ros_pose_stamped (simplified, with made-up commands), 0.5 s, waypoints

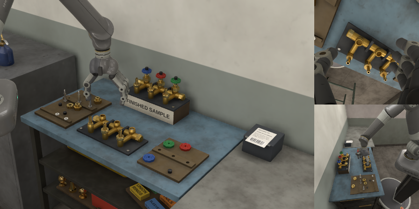R 494 206 143, 4 -1 -100, 93 -36 4, 119, tips 0 -75 176, 30 69 178, 0 67 178, -30 67 178. Base. Camera 324 -1283 917, 22 85 -48, 97 -24 2
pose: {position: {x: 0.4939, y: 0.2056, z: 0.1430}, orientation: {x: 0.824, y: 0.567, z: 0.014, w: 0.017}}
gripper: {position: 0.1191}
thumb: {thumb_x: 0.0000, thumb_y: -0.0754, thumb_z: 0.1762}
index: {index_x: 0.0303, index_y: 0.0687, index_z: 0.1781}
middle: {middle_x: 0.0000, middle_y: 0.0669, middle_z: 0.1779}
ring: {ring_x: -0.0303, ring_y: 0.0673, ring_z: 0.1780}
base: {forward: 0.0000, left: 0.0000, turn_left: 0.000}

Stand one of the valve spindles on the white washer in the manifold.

pose: {position: {x: 0.4231, y: 0.3076, z: 0.1420}, orientation: {x: 0.824, y: 0.566, z: 0.022, w: 0.031}}
gripper: {position: 0.0823}
thumb: {thumb_x: 0.0000, thumb_y: -0.0595, thumb_z: 0.1761}
index: {index_x: 0.0303, index_y: 0.0461, index_z: 0.1780}
middle: {middle_x: 0.0000, middle_y: 0.0435, middle_z: 0.1778}
ring: {ring_x: -0.0303, ring_y: 0.0442, ring_z: 0.1779}
base: {forward: -0.0001, left: 0.0000, turn_left: 0.000}
